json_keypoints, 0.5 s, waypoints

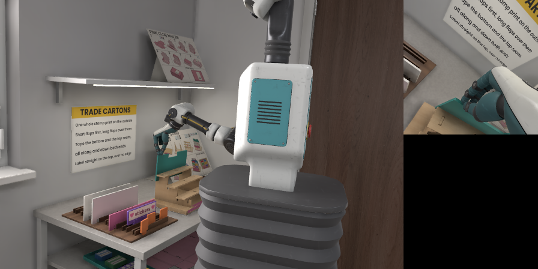R 530 -560 240, 1 0 -100, 98 -21 1, 0, tips 15 43 124, 24 50 125, 6 50 124, -10 41 60, -22 40 55. Base. Camera -114 959 575, 28 -95 -15, -95 -30 6
{"arm": {"points": [529.1, -559.1, 359.7, 520.1, -557.5, 239.6, 539.7, -561.7, 239.8], "thumb": [15.0, 42.9, 123.8], "index": [23.6, 50.4, 125.2], "middle": [5.8, 49.6, 124.1], "ring": [-9.9, 41.2, 60.5], "little": [-21.8, 40.1, 55.0]}, "base": [0.0, 0.0, 0.000]}

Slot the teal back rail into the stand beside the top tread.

{"arm": {"points": [529.7, -560.5, 353.7, 520.7, -559.4, 233.6, 540.3, -563.6, 233.8], "thumb": [17.4, 65.1, 113.6], "index": [20.7, 39.2, 119.6], "middle": [5.2, 40.2, 118.9], "ring": [-9.9, 42.2, 57.3], "little": [-21.3, 41.4, 52.0]}, "base": [-0.1, -0.3, 0.000]}
